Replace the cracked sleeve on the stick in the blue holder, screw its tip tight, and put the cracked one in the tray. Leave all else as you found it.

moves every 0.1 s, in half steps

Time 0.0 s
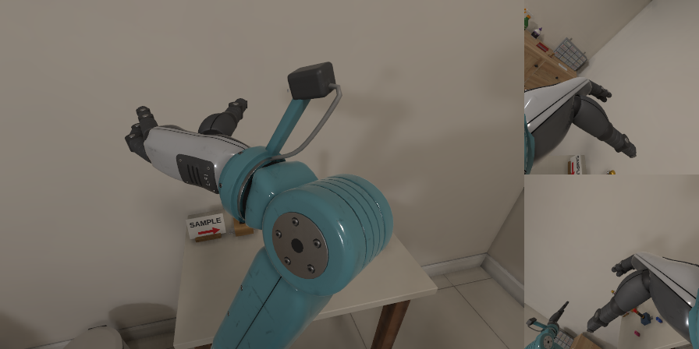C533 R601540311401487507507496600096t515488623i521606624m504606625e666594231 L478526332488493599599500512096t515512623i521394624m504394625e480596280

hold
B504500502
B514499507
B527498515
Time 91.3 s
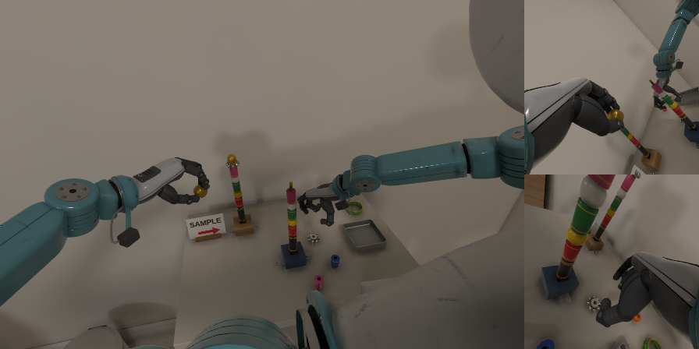C533 R528637398490599495430496572027t516518608i516576609m506544572e611565352 L460581368539579547449561440018t515470625i524438625m506437626e418555262

R501566514510480481500t500498499i500502498m500500502
R501562510507486487500
R501554506
R502538502t500499500i500501500e481518492
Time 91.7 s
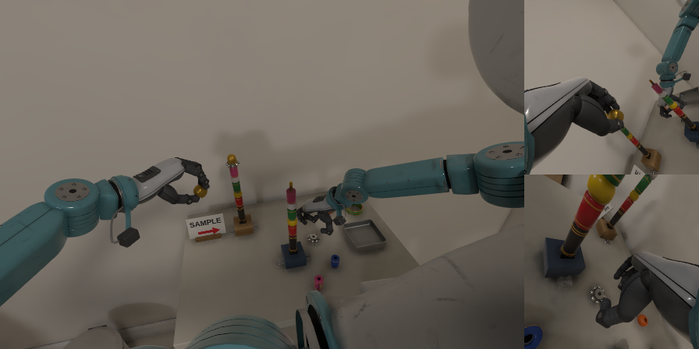C533 R528650400500600500423500564030t516516607i516578607m506544574e603573349 L460581368539579547449562440018t515470625i524438625m506437626e418555262

Re490504497 Lm500506497
hold
R500500500
hold
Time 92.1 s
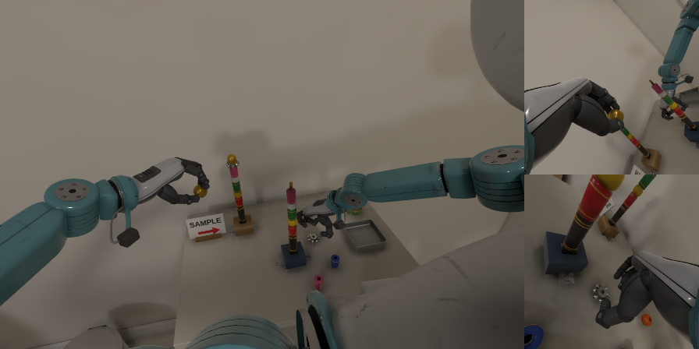C533 R529652400500600500423500564031t516515607i516579608m506544574e602573349 L460581368539579547449562440018t515470625i524438625m506437625e418555262

hold
hold
R500514500
R500528500
R498530500500502500500
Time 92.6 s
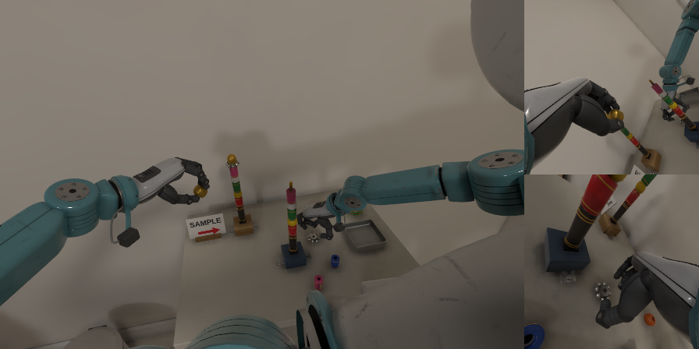C533 R529655400500600500423500564031t516515607i516579608m506544574e600575348 L460581368539579547449562440018t515470625i524438625m506437625e418555262

R500524500
R500520500
R500520500
hold
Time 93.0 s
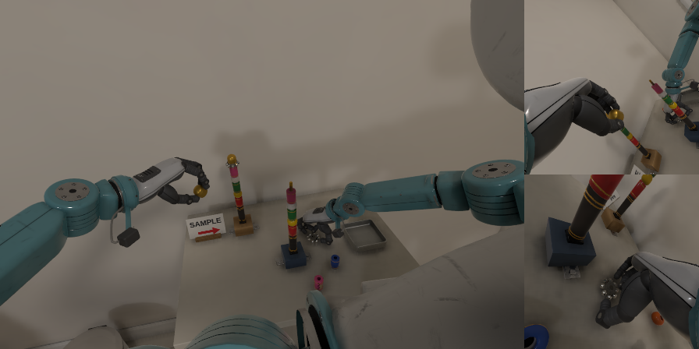C533 R529660400500600500424500565031t516515607i516579608m506544574e598579346 L460581368539579547449562440018t515470625i524438625m506437625e418555262

R500504500
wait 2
Rt501505499i501495500
hold
Ri501495500
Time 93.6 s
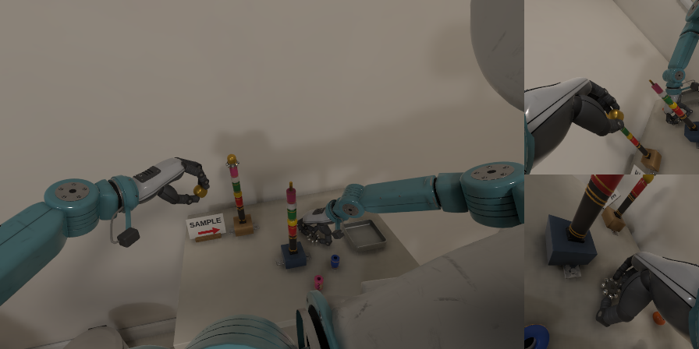C533 R529660400500600500424500564027t516518607i516576608m506544574e598579346 L460581368539579547449562440018t515470625i524438625m506437625e418555262

Rt500504500i500495500
Ri500495500
Ri500495500
Rt500498500i500499500
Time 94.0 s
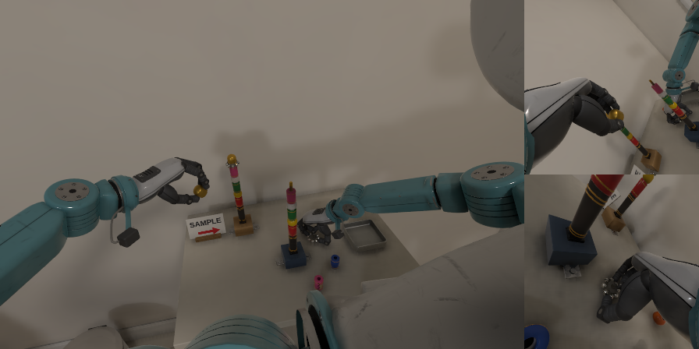C533 R529660400500600500424500564020t516522606i517571608m506544574e598579346 L460581368539579547449562440018t515470625i524438625m506437625e418555262

Rt500501499i500497498m500500498
Rt500504499i501495498m500500497
Rt500502499i500498499m500500497
R500496500t501504499i501496499m500500497
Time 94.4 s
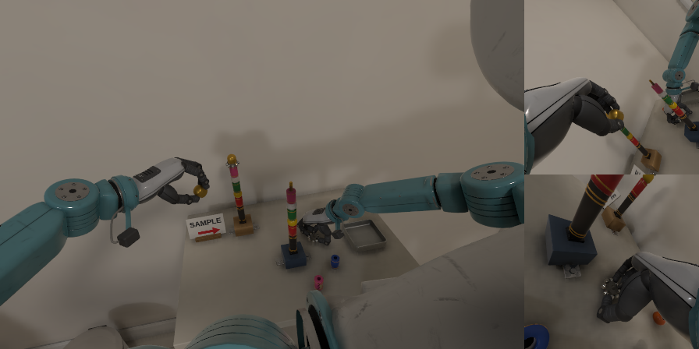C533 R529660400500600500424500565019t516522606i517569607m506544572e598579346 L460581368539579547449562440018t515470625i524438625m506437625e418555262

R500492500m500500497
R500488500m500500497
R500488500i500496499m500500497
R500490502
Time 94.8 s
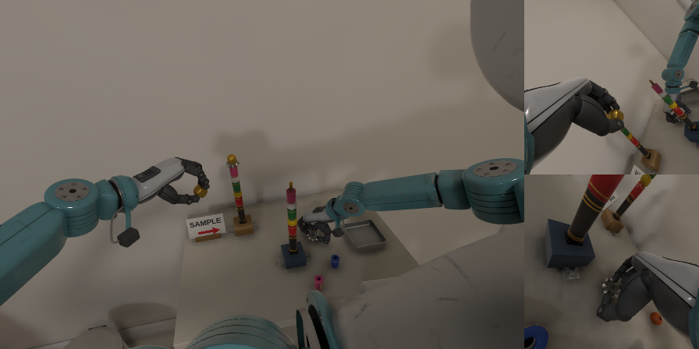C533 R529658400500600500424500565018t517523606i517569607m506544568e599578347 L460581368540579547449562440018t515470625i524438625m506437625e418555262

Rt499502499m500500497
R500498500
hold
Rm500501498
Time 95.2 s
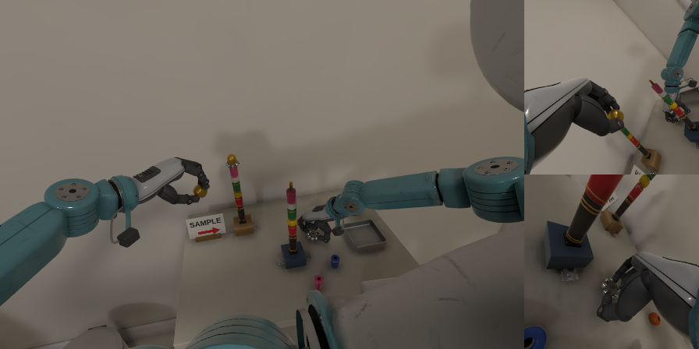C533 R528658400500600500424500565018t517523606i517569608m506544565e599577347 L460581368540579547449562440018t515470625i524438625m506437625e418555262

hold
hold
R498470500
R496436500
R488410499500498500500t500503499i501495499
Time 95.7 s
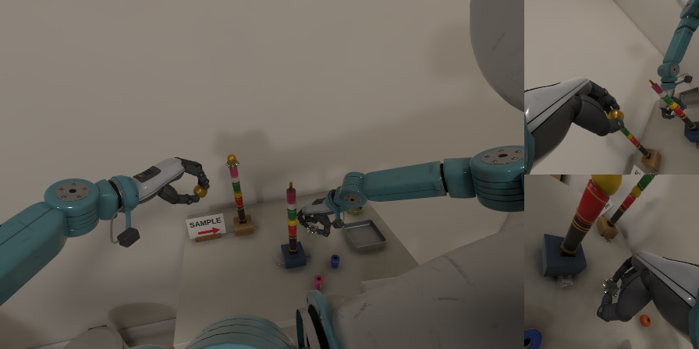C533 R528649400500600500424500564019t517523606i517569608m506545564e602573349 L460581368540579547449562440018t515470625i524438625m506437625e418555262

R480398496
R472390493500498500500t500502499
R471390493500496500500
R469392493e491436507
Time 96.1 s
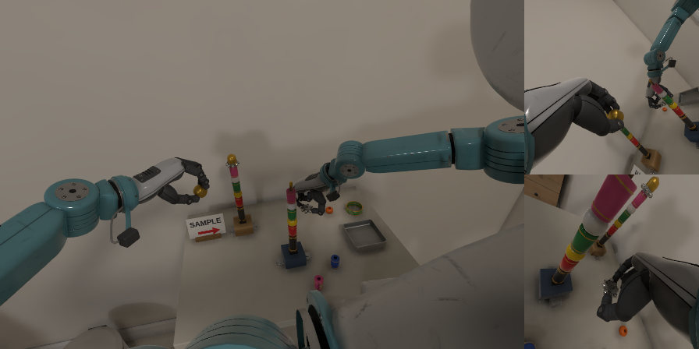C533 R522626399500600501422499563019t517523607i517569608m506545564e604561352 L460581368540579547449562440018t515470625i524438625m506437625e418555262

R468392495
R468390495498498500500
R471390493498496500500
R471392491500496500500
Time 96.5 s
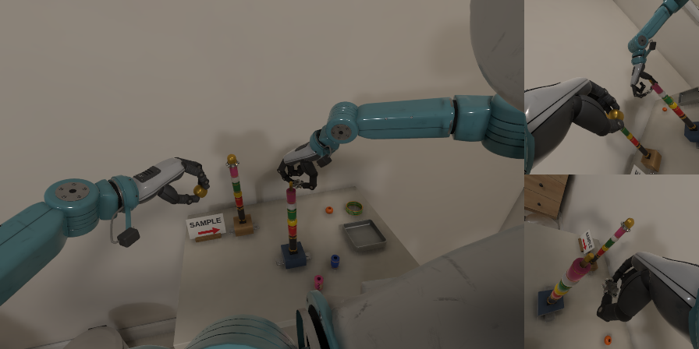C533 R516605398500600500421500562019t517523607i517569608m506545564e601549352 L460581368540579547449562440018t515470625i524438625m506437625e418555262

R471394485500496500500e476444494
R473398469500496500500e485436491
R476412452500496500500
R488460437500496500500
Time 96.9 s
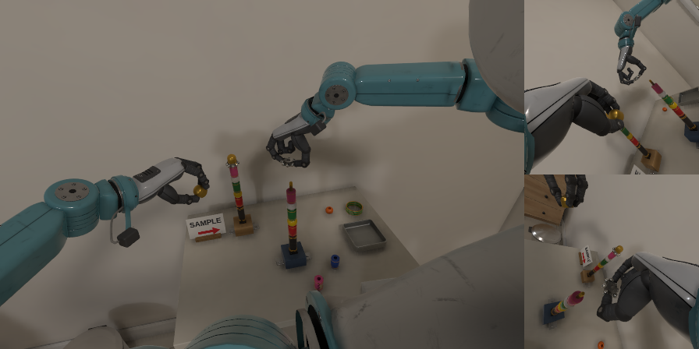C533 R510583390500600500419499559019t517523607i517569608m506545564e598536351 L460581368540579547449562440018t515470625i524438625m506437625e418555262

R502506434
R506532454t500504498i501494498 Lt500487496m499505498
R504534478i501493498
R501522492i501494498m500500499
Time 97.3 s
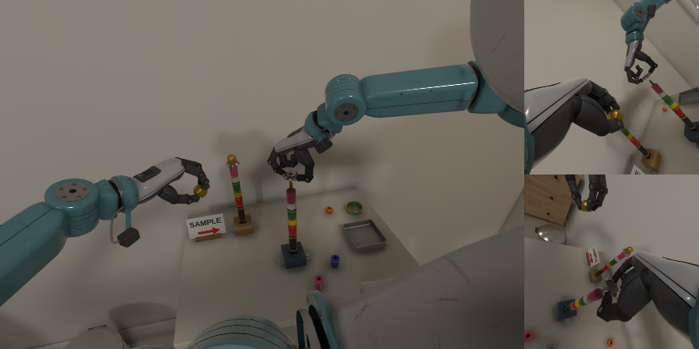C533 R511589382500600500419499558018t517524606i517569608m506545564e602536351 L460581368540579547449562440018t514470624i524438625m505436625e418555262

Rt499502499i500496499
R500502500
hold
Ri501495498m500500501
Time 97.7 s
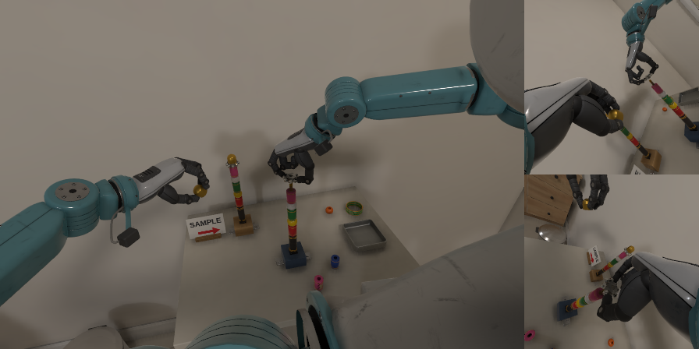C533 R511589382500600500419500558018t517524607i517569608m506545563e602536351 L460581368539579547449562440018t514470624i524438625m505436625e418555262

hold
hold
R500502500
R498506502502500498500
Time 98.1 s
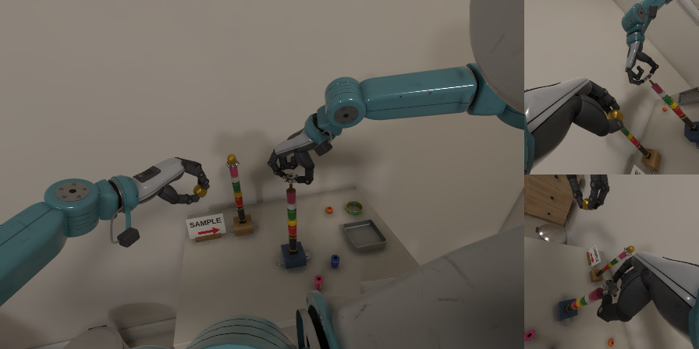C533 R511589382500600500419500558019t517523607i517569608m506545564e602536351 L460581368539579547449562440018t514470624i524438625m505436625e418555262

R498510502
R500510500
R500510500
R500510500
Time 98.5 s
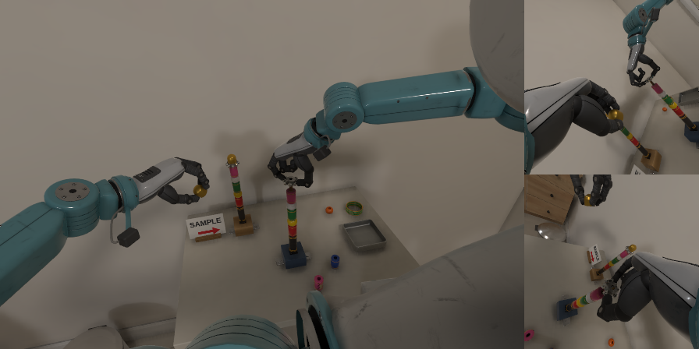C533 R511592382500600501419500558019t517523607i517569608m506545564e601537351 L460581368539579547449562440018t514470624i524438625m505436625e418555262

R500508500
hold
hold
Lt502488497
hold
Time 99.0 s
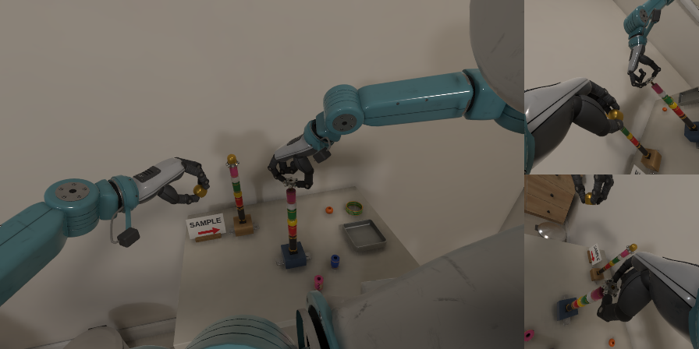C533 R511592382500600501419500558019t517523607i517569608m506545564e601538351 L460581368539579547449562440018t514470624i524438625m505436625e418555262

hold
R500510500
R500522500
R500522500
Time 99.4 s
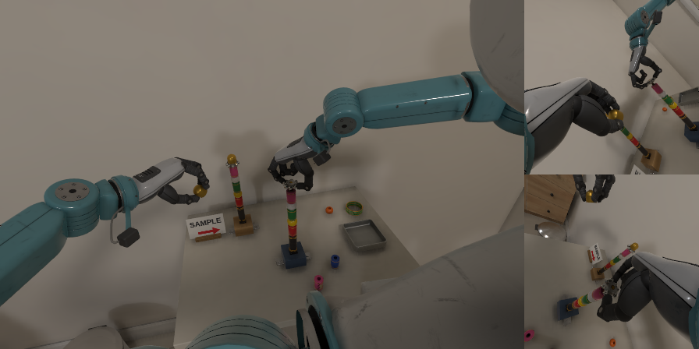C533 R511594382500600501419500558019t517523607i517569608m506545564e601539352 L460581368539579547449562440018t515470624i524438625m505437625e418555262

R500514500
R500506500
hold
hold
Ri501497499
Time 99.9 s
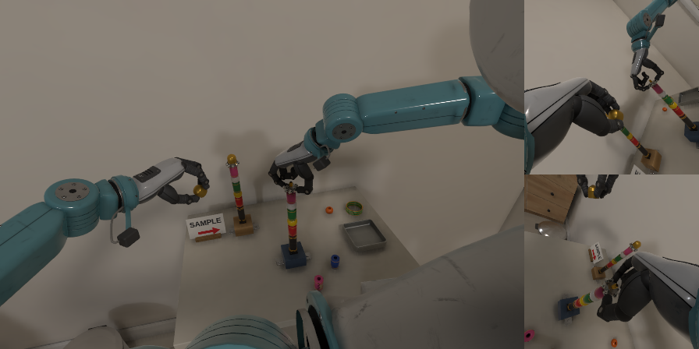C533 R511596382500600501419500558019t517523607i517569608m506545564e601540352 L460581368539579547449562440018t515470624i524438625m505437625e418555262

Rt500501500i500499500
Rt500499500i500501500
Rt500498500 L504500500498500500500
Rt500498500i500502500 L524498506491498505500
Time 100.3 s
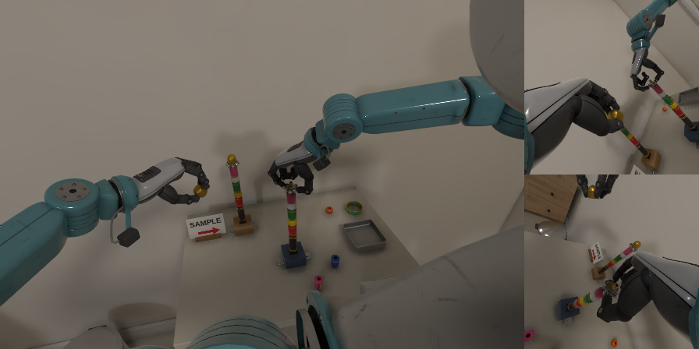C533 R511596382500600501419500558020t517522607i517570608m506545564e601540352 L460581368540579547449561439018t515470624i524438625m505437625e418555262

R500498500t500497500i500502500 L547496514485498511500
R500482500t499494500i499506499m500500502e498486498 L570496523478496516500
R504462498502500502500i499507499m500499505e508474497 L586496526476494520500e503452573
R524442496507500509500i499505499m500499507e540464500 L592492529474494520500t501487496i499507498e508444589
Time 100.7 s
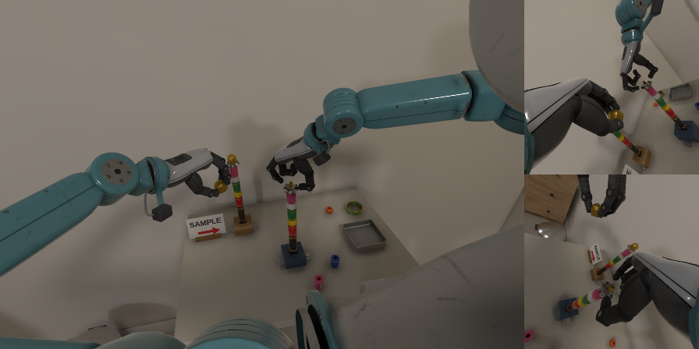C533 R511594382500600501419500558027t516518607i517574608m506545565e602537351 L471581371531587538445549432018t515470624i524438625m505437625e418547273

R551432495511502515500m500499507 L594494529472494519500t502485496i499508498m500507498e521434598
R577436493514502521500m500500505 L596492529474492520500t502483495i498509497e536424606
R593452489518502524500m500500503 L596492529474492520500t502482494m500508497e552418607
R599472489520504526500m500500502 L594494529472494519500i498511496m500509496e570418609
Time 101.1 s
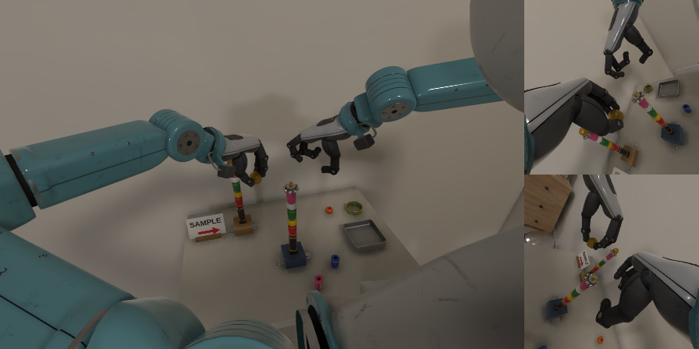C533 R525580381486598513421481558030t516516607i516578607m506544573e623531350 L493580377514597518443523421017t515469624i524438625m505437625e425531295

R597488489519504528500 L590496528472494519500t501488497i499508498m501506498e581428602
R596500487519504528500 L576502523476494518500t501487497e579446584
R598508487519502528500 L559512518483496514500t501487497e564468562
R600514487519502528500 L533518511491498507500e539488538
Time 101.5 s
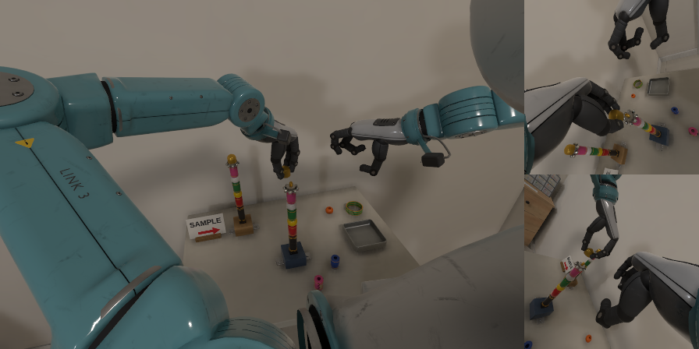C533 R545578379467590528429457556030t516516607i516578607m506544574e651541343 L509581381501600501444501417018t514470625i524438625m506437625e441520313

R600518487519504528500 L516524503e514502517
R583518490516504522500 L504518500e503504506
R559514493513502513500
R528508499507500507500
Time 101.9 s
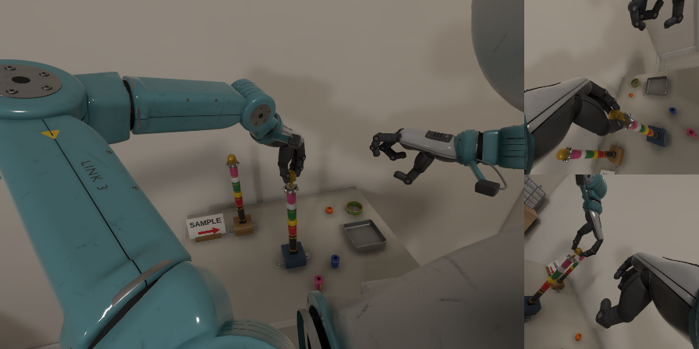C533 R562581377454579539439439551030t516516607i516578607m506544574e670554327 L511584382500600500445500417018t514470625i524438625m506437625e443520316

R510504501
hold
hold
hold
Lt503486496
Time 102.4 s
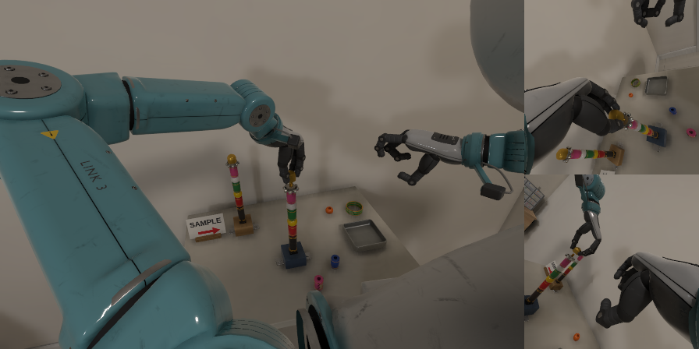C533 R563581377453579540439438550030t516516607i516578607m506544574e671555326 L511584382500600500444500417018t514470625i524438625m506437625e443520316

hold
hold
L500502500
L500506498
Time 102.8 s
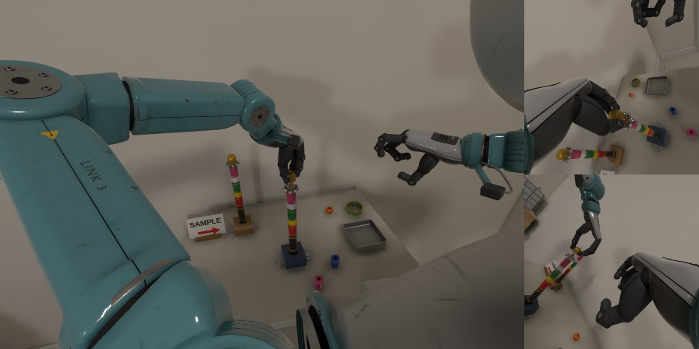C533 R563581377453579540439438550030t516516607i516578607m506544574e671555326 L511585382500600500445500417017t515470625i524438625m506437625e443520316

L500510498
L500510498
L500510500
L500510500
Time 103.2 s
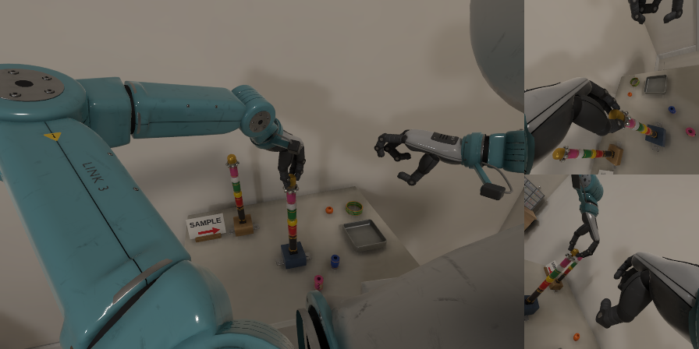C533 R563581377453579540439438550030t516516607i516578607m506544574e671555326 L511587382500600500445500417017t515470625i524438625m506437625e443521316

L500508500
L500508500
L500506500
Lm499507497
L500500500t502483495i498509497m499508497
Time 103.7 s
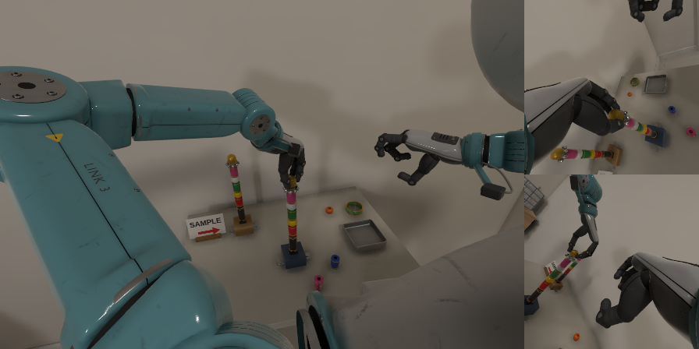C533 R563581377453579540439438550030t516516607i516578607m506544574e671555326 L511588382500600500444500417017t515470625i524438625m506437625e443521316

hold
hold
hold
hold
hold
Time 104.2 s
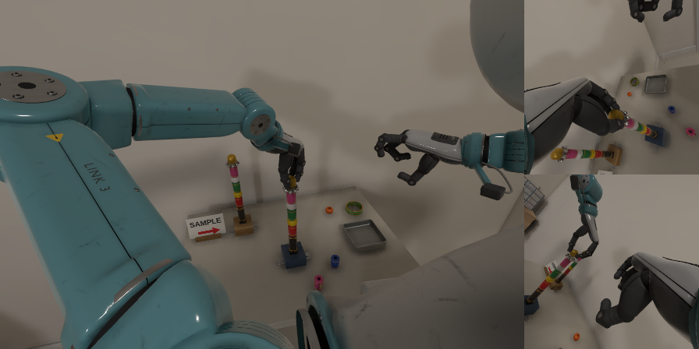C533 R563581377453579540439438550030t516516607i516578607m506544574e671555326 L511588382500600500444500417017t515470625i524438625m505437625e443521316

L500500500500532500500t501487496i499508497m500506498e485542507
L500500498500564500500e475584514
L498500500500580500500t501486496e484598521
L498500500500590500500t501483495i499509497m500507497
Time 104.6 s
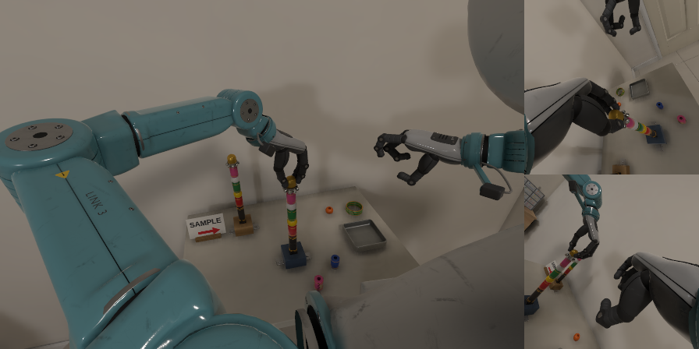C533 R563581377453579540439438550030t516516607i516578607m506544574e671555326 L511588381500600500418499442017t515470625i524438625m505437625e440535319

L500500500500598498500t501481494i498510497m500508497
L502500500500602498500
L500500500502606498500
L500500500502606500500
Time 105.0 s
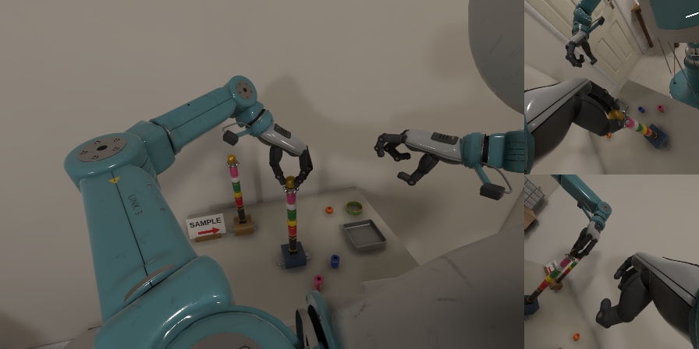C533 R563581377453579540439438550030t516516607i516578607m506544574e671555326 L511588381501600500402501522017t515470625i524438625m506437625e449544328

L502500500502606500500e597502557
L502500500502606502500
L502500500502592502500e602488544
L502500500500554502500
